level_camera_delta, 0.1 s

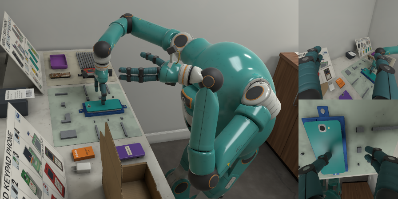R -143 802 1258, -1 100 7, -31 -7 95, 83, tips 0 -51 146, 12 49 146, -12 50 147. L -1 444 885, -92 7 39, 39 -1 92, 126, tips 0 75 145, 12 -74 147, -12 -74 147. Base. Camera 846, 5 54 84, 100 -10 0

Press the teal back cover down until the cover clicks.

R500510500500500500501t500500500i500500500 L500500500
